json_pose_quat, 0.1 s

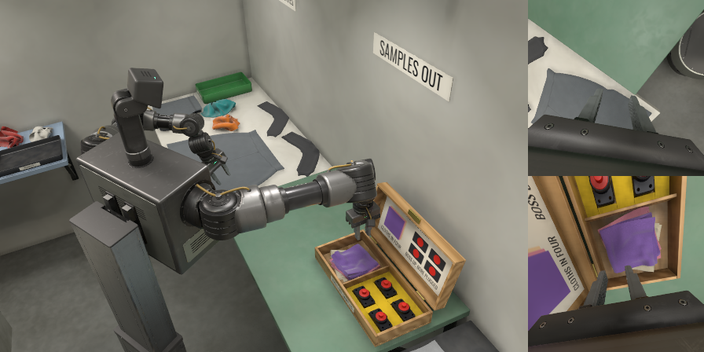R 583 -393 138, 3 -1 -100, -86 50 -3, 32. L 543 242 162, 27 -14 -95, -94 18 -30, 46. Base. Camera -519 -956 1376, 58 53 -61, 61 -78 -9
{"right": {"position": [0.583, -0.393, 0.138], "rotation": [0.007, -0.499, 0.867, -0.013], "gripper": 0.032}, "left": {"position": [0.543, 0.242, 0.162], "rotation": [0.061, -0.625, 0.765, -0.143], "gripper": 0.046}, "base": [0.000, 0.000, 0.000]}

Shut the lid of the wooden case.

{"right": {"position": [0.580, -0.395, 0.144], "rotation": [0.011, -0.483, 0.875, -0.019], "gripper": 0.036}, "left": {"position": [0.543, 0.242, 0.161]}}
